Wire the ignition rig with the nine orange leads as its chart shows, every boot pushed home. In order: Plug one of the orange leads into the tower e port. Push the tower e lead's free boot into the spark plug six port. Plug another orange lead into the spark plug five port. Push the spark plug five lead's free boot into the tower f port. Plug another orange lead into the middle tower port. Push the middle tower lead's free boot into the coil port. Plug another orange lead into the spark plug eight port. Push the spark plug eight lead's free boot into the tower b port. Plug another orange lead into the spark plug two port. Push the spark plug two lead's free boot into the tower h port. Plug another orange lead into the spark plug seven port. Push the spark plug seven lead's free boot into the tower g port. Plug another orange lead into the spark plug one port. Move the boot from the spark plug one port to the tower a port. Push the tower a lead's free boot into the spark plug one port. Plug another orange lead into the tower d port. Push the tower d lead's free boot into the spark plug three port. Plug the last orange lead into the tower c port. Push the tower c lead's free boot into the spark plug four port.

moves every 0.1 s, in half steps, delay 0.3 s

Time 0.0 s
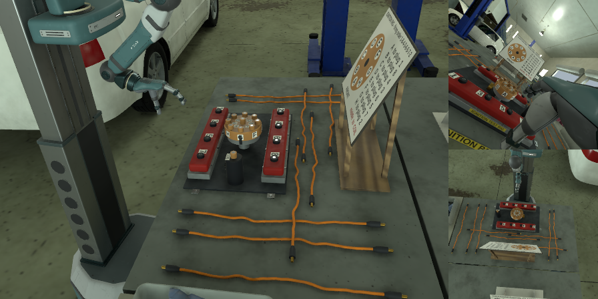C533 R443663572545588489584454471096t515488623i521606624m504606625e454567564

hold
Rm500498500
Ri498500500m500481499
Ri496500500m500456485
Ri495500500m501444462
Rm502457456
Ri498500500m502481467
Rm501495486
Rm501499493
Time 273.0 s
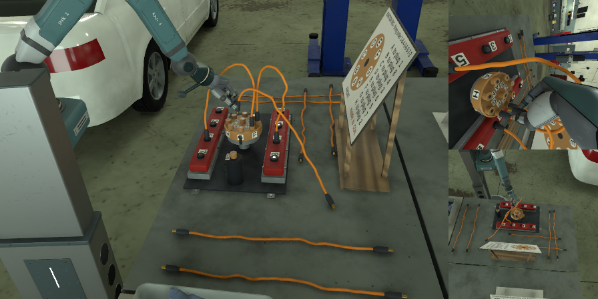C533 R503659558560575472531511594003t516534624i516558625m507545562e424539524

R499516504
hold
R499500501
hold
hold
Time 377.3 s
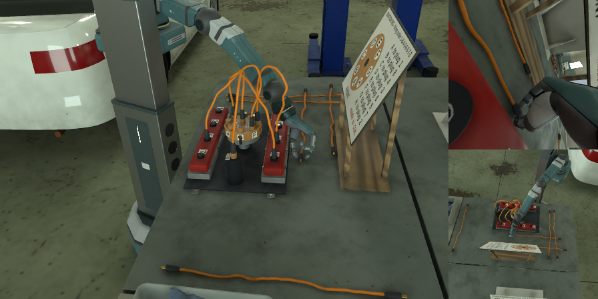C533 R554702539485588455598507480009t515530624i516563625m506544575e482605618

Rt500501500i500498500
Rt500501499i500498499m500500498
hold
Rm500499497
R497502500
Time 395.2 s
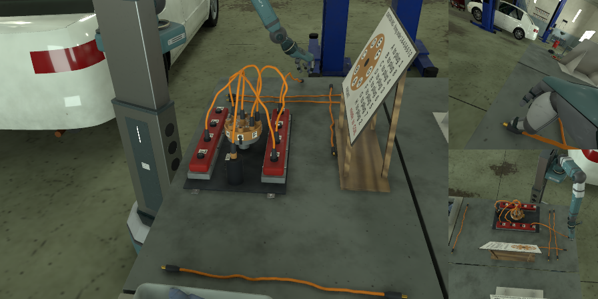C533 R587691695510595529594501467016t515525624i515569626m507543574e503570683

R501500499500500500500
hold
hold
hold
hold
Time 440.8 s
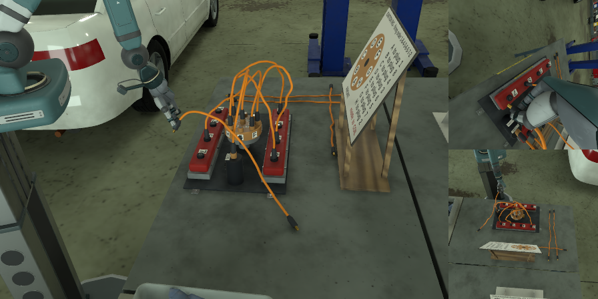C533 R454653523539579453517544588003t521533624i516557626m507545563e415512516

R535564521509488457500
R539574522510488453500
R534576519509490457500
R523568516505492467500
R512554511503494479500
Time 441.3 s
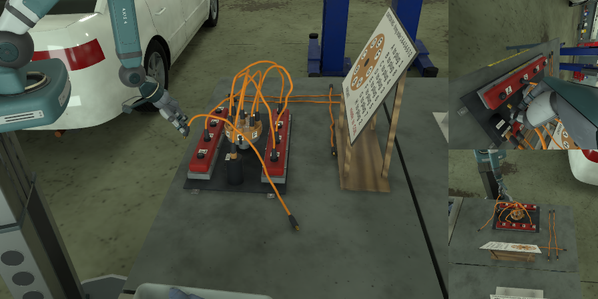C533 R462665527562568461521534592002t521533624i516557626m507545563e431532523

R504536504
R500518503
R499506501501500499500
Rt499534485
R500500500
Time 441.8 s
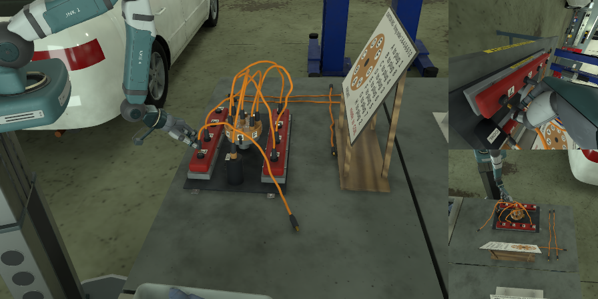C533 R468678530577555466523526594002t521533624i516557626m507545563e439552527

hold
hold
hold
hold
R501504501504500496500
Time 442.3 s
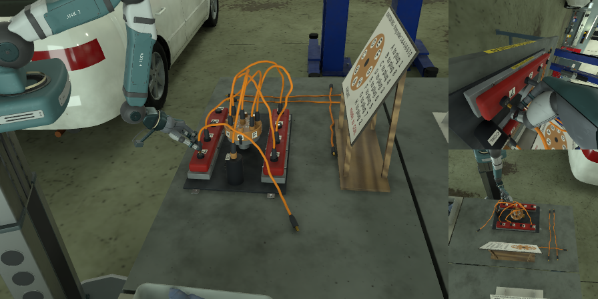C533 R468678530577555467523525594002t521534624i516557626m507545563e439552527

R503506503508502491500
R503508503
R501506501
hold
R500504500
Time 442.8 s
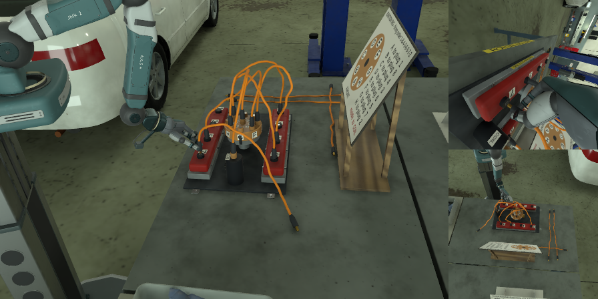C533 R468679531578553468525521595002t521534624i516558626m507545563e440556527

R500506500
R500506500
R500506500
R500508500500500500500
R501510499
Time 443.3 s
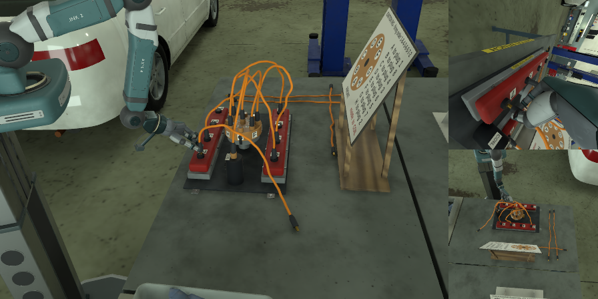C533 R468680531579553468525521595002t521534624i516558626m507545563e440557528

R501510499t501533484
hold
hold
hold
R499506499t503533484
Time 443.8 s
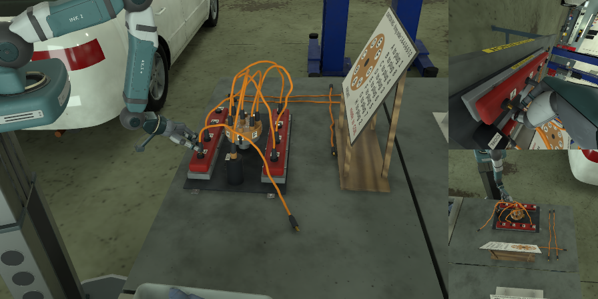C533 R468681531579552468525520595002t519534624i516558626m507545563e440558528

R499502499
R501498499
R501496499
R501492499
R500490500
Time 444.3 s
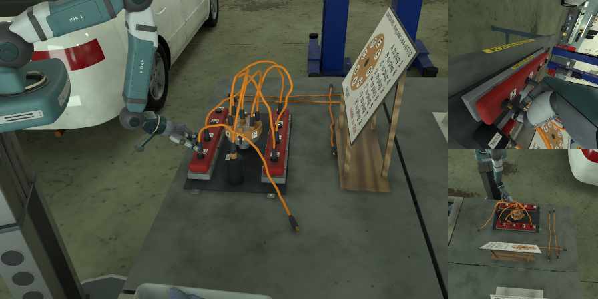C533 R468680531579552468525521595002t521534624i516558626m507545563e440557528

R500492500
hold
hold
hold
Rt498532485
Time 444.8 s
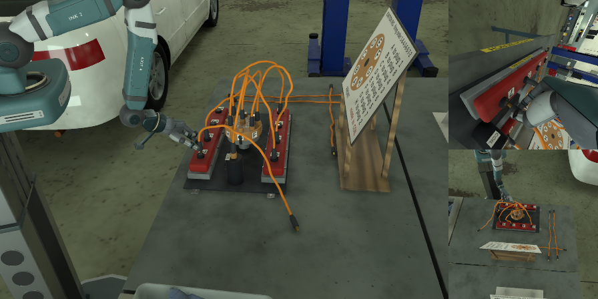C533 R468679531579553468525521595001t523535624i516558626m507545563e439555527

hold
hold
hold
hold
hold
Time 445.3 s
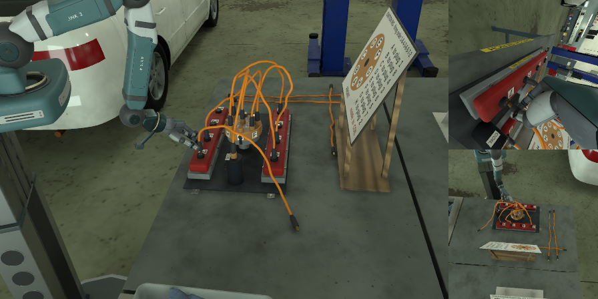C533 R468679531579553468525521595001t523535624i516558626m507545563e439555527

R499500499496498502500
R498502496492496503500
R498504496
R500504497
R500504500t497532486i508465481
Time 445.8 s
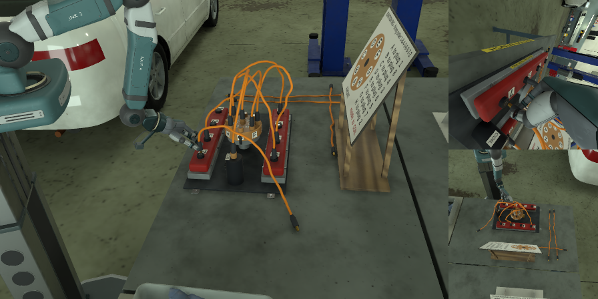C533 R468679531579553468523524594001t523535624i516558626m507545563e439554527

R500506500
R500506500
R500506500
R500504500
R500506500
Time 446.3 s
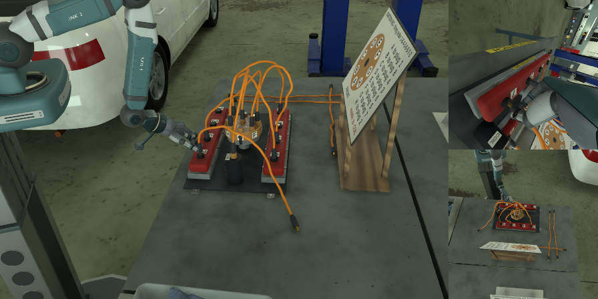C533 R468680530579553467523525594002t523535624i516557626m507545563e440556527

hold
R500506500
hold
hold
hold
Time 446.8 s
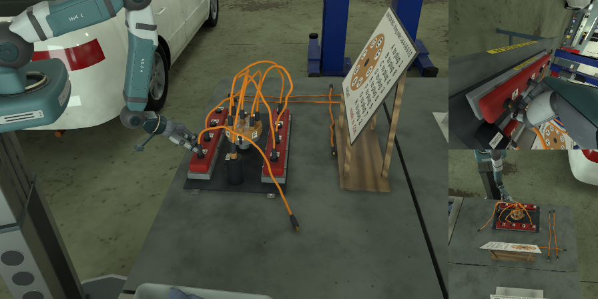C533 R468681530579553467523525594002t522534624i516557626m507545563e440557527

R503508500t497531486i507466482
R503512500t497530486i507467483
R501512501
R500514500t498529487i506468483
R501514499i506468484
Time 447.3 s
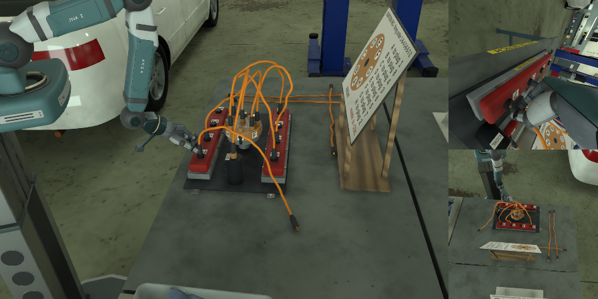C533 R468682530579552467523525594002t521534624i516558626m507545563e440557528

R500516497
R501518496t501528488
R501520496t500529487i506468484
hold
hold
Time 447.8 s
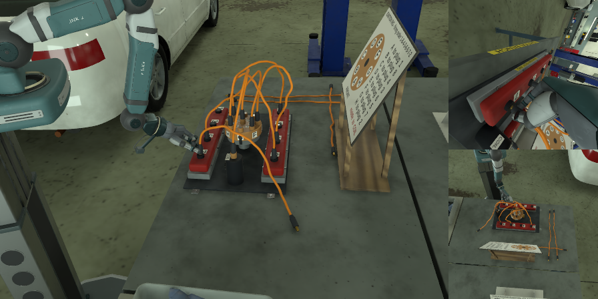C533 R468683531579552468523524594002t518534624i516558626m507545563e440559528

hold
hold
R503504497t500522492i504475490
R503500497t500508498i501491498
R503500497t499499500i499501500
Rt499497500i499503499
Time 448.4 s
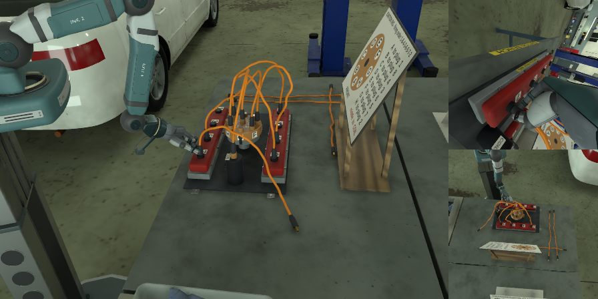C533 R467684531579552468523524594002t518534624i516558626m507545563e441560528

Rt499495500i500504499
Rt497489499i499510498m500498503
Ri499510498m500499504
Rt497496500i499505499m500499508
Rt498501500i500500501m500499507
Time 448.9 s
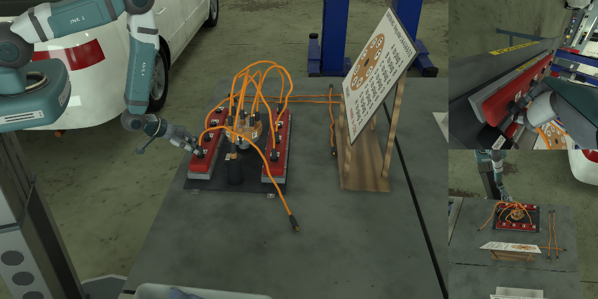C533 R468684530579553467523524594007t519531625i516562626m507545563e440559528

Ri501497501m500500506
R499498499t500503500i501499500m499500504
R489492501t500500501
R477484501499498501500
R462478498496494502500t500499500
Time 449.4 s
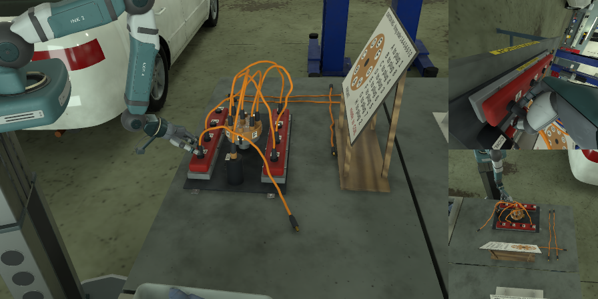C533 R468684530579553467523525594016t515525624i515569626m507543572e440559528

R452478484494496500500
R461490454493504505500
R480500423495516509500
R509494400501532514500
R534482391508546515500
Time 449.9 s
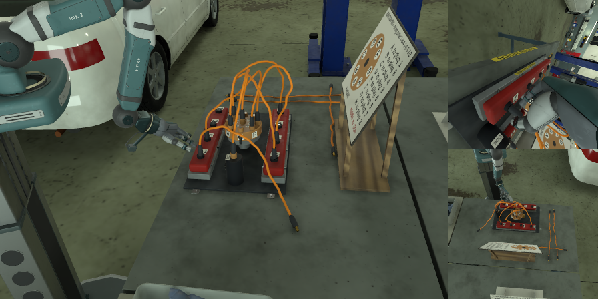C533 R461680529579553469520527594016t515525624i516569625m506543574e439556529

R555476388516552515500
R571476391521554513500
R584482398523554513500
R593490403523552510500
R600498410525548509500
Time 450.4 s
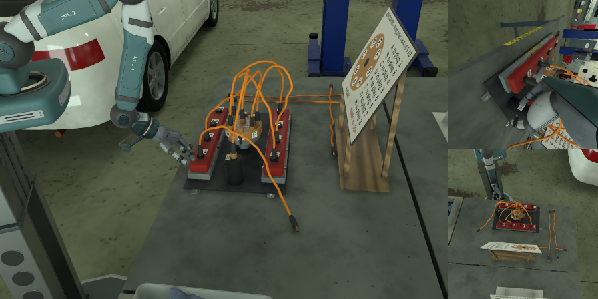C533 R465677502557564448548526584016t515525624i516569625m506543574e442545504

R603506415524544506500
R605512422523540504500
R605518428521538503500
R608520433521534503500
R608524436520532502500
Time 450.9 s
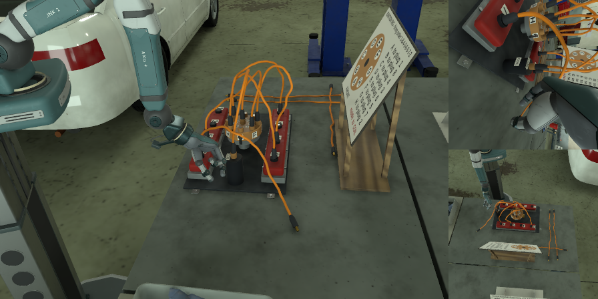C533 R486676481530578445576516563016t515525624i516569625m506543574e440541490

R610526440518528500500
R609528445516524501500
R603530458513518501500
R590530468507512501500
R573534482503504500500
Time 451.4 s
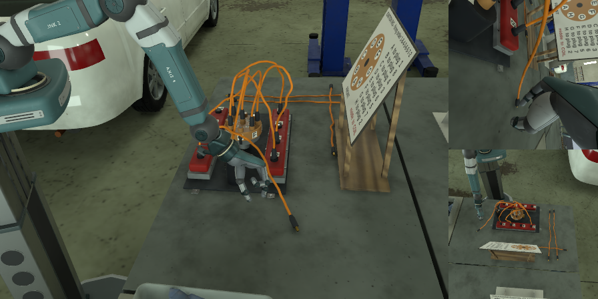C533 R516683462510589455592508537016t515525624i516569625m506543574e444557479

R555536493500500500500
R533534503
R516528503
R504518504499498499500
hold
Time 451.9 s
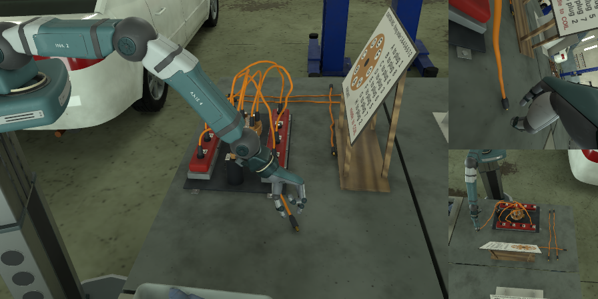C533 R535691455505591460595508531016t515525624i516569625m506543574e446578478

hold
hold
hold
hold
hold
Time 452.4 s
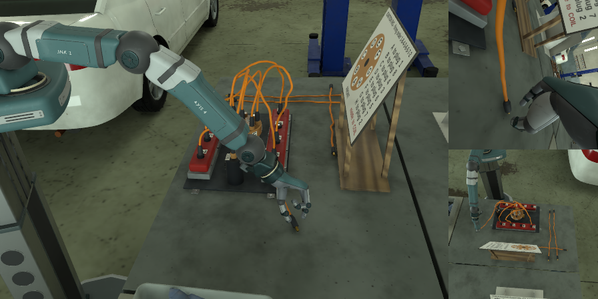C533 R537694456506591459595508532016t515525624i516569625m506543574e446581478

hold
hold
R501500501
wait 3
R499502507499496507500
R495506514498492514500
R495518517498490517500
R495530514499492516500
R498532509
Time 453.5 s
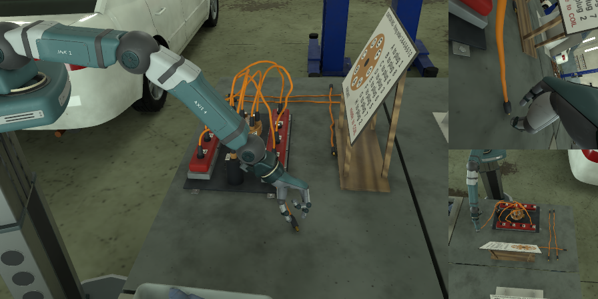C533 R537694456505591459594510533016t515525624i516569625m506543574e446581478

R499524504
R500512503
hold
hold
hold
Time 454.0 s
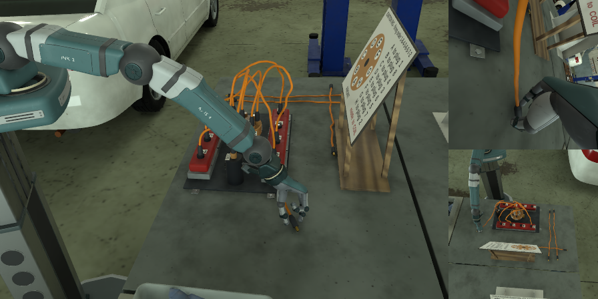C533 R535701459498591459591519537016t515525624i516569625m506543574e446589480

Rt500505500i500496500
hold
hold
Rt500504500i500496500
Rt500504500i500496500
Ri500496500
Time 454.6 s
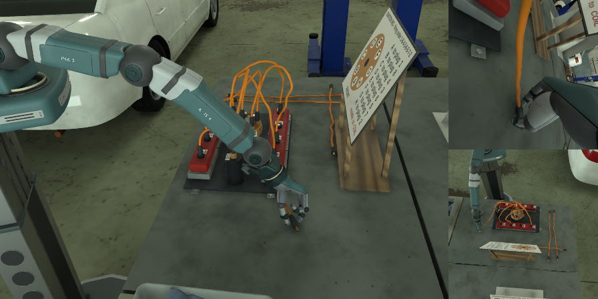C533 R536701459498591459591519537010t515529624i516566625m506543574e446590480

Rt500504500i500496500
Rt500504500i500495500
Rt500505498i500494498
Rt501517493i502482493m500500497
Rt503529487i505472487
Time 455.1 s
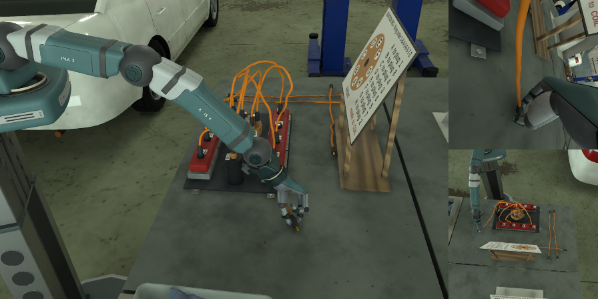C533 R536701459498591459591519537004t516533625i516562626m506543574e446589480

Rt504531485i506471485m501500497
Rt504531486i506470485m501500497
Rm500500497
Rm500500497
Rm500500497
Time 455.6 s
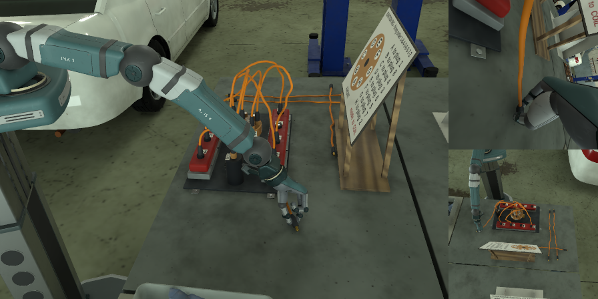C533 R536701459498591459591519537001t515535623i516560625m507543571e446590480

hold
R500502500m500500497
hold
Rm500500497
hold
R500502500
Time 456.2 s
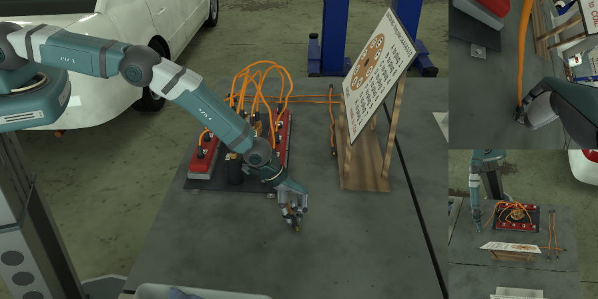C533 R536701459498591459591519537002t515535624i516560625m507544566e446590480

Rm500501499
hold
hold
R497488500
R494474500
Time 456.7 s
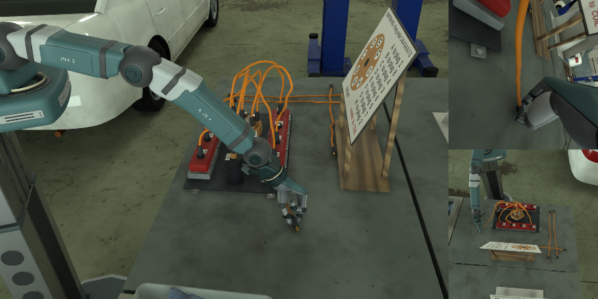C533 R536701459498591459591519537002t515535624i516560625m507544563e446590480

R486456504503506497500
R474444511507512495500
R457436518511518491500
R445436523515522489500
R435442525516526488500
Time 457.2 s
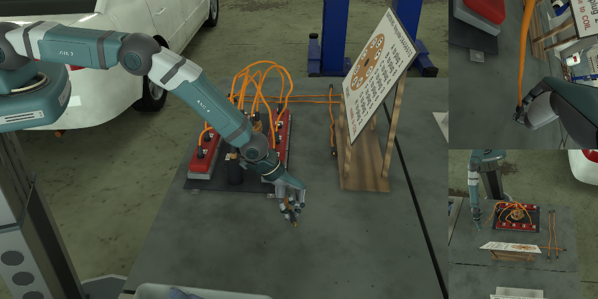C533 R533694460499592461593516534002t515535624i516560625m507545563e447577480

R431448526519526488500
R428452529521528486500
R428454532521528486500
R425460535523526486500
R425462535523526486500
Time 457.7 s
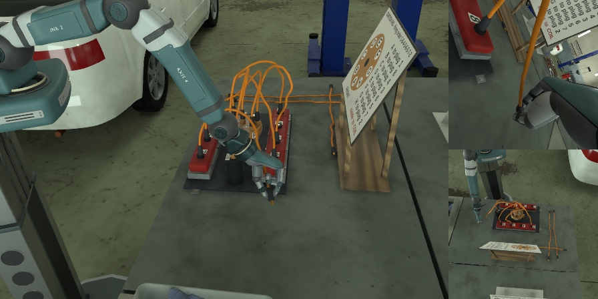C533 R518680467502596473599502517002t515535624i516560625m507545563e444555481

R427466539525524485500
R427468542526524483500
R429470549526522483500
R431472553529520483500
R437476559530518481500
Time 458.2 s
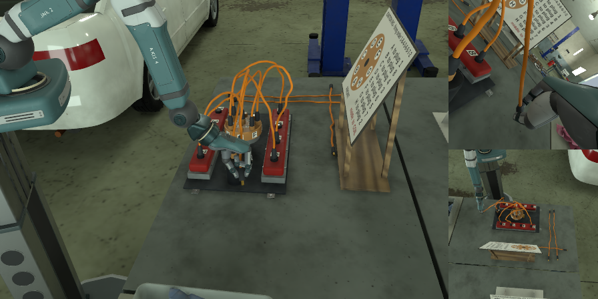C533 R498669478514599494598485490002t516535624i516560625m507545563e437536485

R442482564532516483500
R451486572534514483500
R463490580536510484500
R479496586536508487500
R493500588536504490500
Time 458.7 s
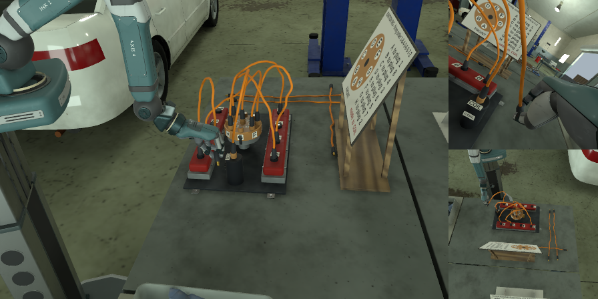C533 R483663492529595514593476470002t516535624i516560625m507545563e436532490

R509502589536502492500
R520504588535502497500
R531502585534502501500
R538502580530502505500
R547502577525502509500
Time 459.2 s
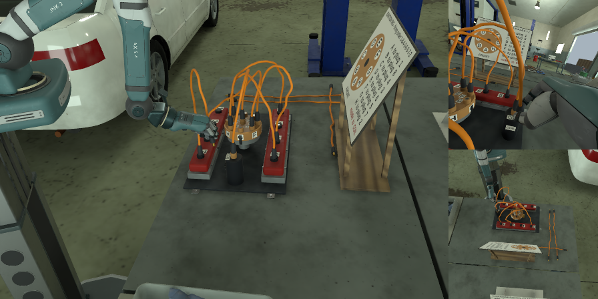C533 R481661515539582541588479458002t516535624i516560625m507545563e438537502

R552500574520500510500
R556500572516500512500
R556502569512498514500
R550508561506498514500
R542516549503498511500
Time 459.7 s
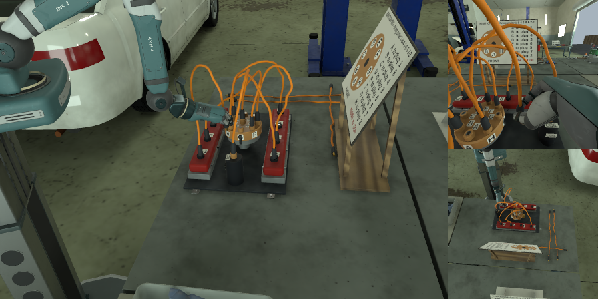C533 R493662536535573559588495453002t516535624i516560625m507545563e438539513

R527522533502498507500
R514522515500500506500
R504514504
hold
hold
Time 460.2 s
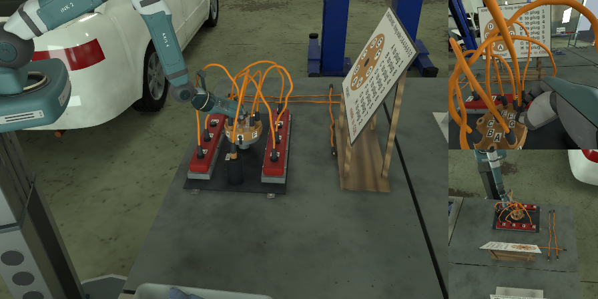C533 R503665549527573563589506455002t516535624i516560625m507545563e438543519

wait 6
R500500497
hold
hold
hold
hold
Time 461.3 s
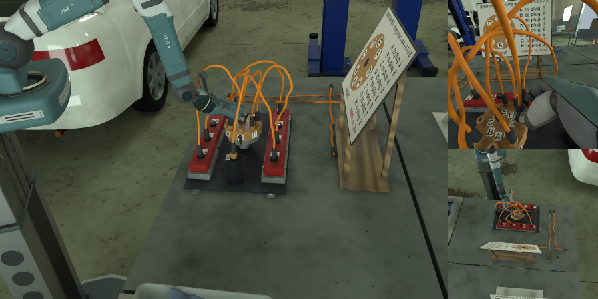C533 R503667549526573563589507454002t516535624i516560625m507545563e438544520

hold
hold
hold
hold
hold
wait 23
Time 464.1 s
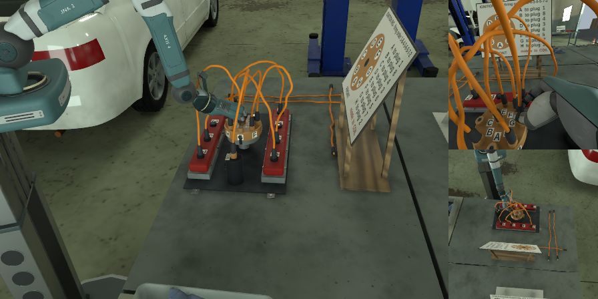C533 R503667549526573563589507454002t515535624i516560625m507545563e438544519

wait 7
Rt503530486
hold
hold
hold
hold
hold
hold
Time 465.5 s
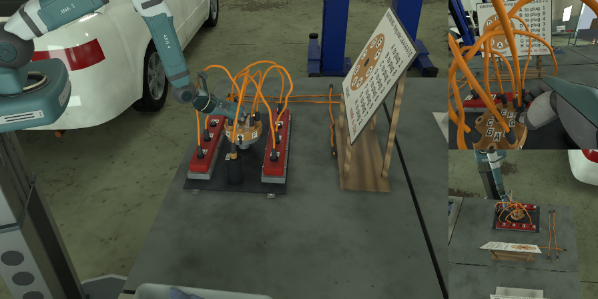C533 R503667549526573563589507454002t515535624i516560625m507545563e438544519

hold
hold
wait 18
R500502503491492498500
R502506504486488495500
R502506504488490495500
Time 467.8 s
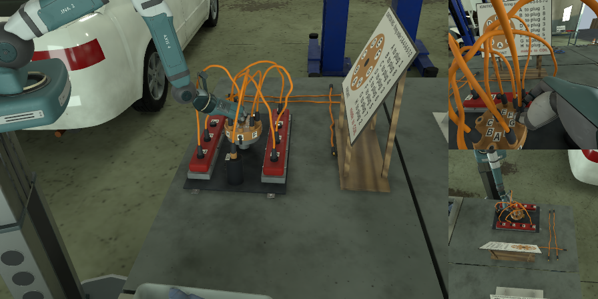C533 R503667549526573563589507454002t515535624i516560625m507545563e438544519

R501504501
R500504500
R499506499
R499506499
R500506500
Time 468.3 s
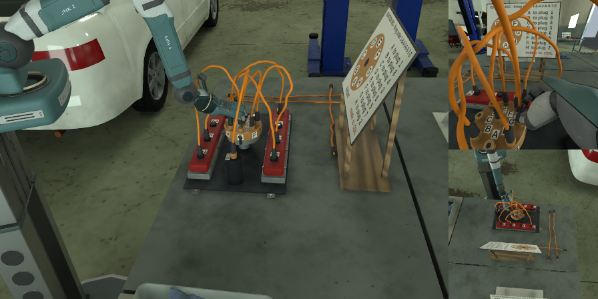C533 R503668549525577559592502460002t515535624i516560625m507545563e439545520

R500504500
R500506500
R501506499
R501508499
hold
